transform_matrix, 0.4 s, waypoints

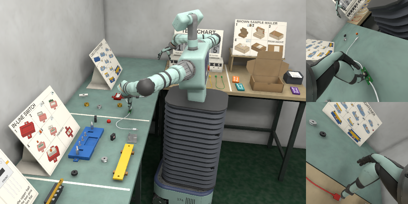R 311 -460 135, 0 0 -100, 100 0 0, 81, tips 13 -10 103, 18 89 104, 3 90 105. L 379 221 38, 0 -1 -100, -17 99 -1, 9, tips 12 -24 105, 13 -55 106, 5 -37 62. Base. Camera -181 1831 970, 22 -86 -47, -97 -26 3
right matrix: 0.000 1.000 -0.003 0.311 1.000 0.000 0.001 -0.460 0.001 -0.003 -1.000 0.135; gripper: 0.081; thumb: 0.013 -0.010 0.103; index: 0.018 0.089 0.104; middle: 0.003 0.090 0.105
left matrix: -0.986 -0.165 0.000 0.379 -0.165 0.986 -0.007 0.221 0.002 -0.007 -1.000 0.038; gripper: 0.009; thumb: 0.012 -0.024 0.105; index: 0.013 -0.055 0.106; middle: 0.005 -0.037 0.062
base: 0.000 0.000 0.000

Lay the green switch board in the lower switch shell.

right matrix: 0.000 1.000 -0.002 0.311 1.000 0.000 0.000 -0.460 0.000 -0.002 -1.000 0.135
left matrix: -0.986 -0.165 0.003 0.381 -0.165 0.986 0.003 0.221 -0.003 0.002 -1.000 0.014; gripper: 0.010
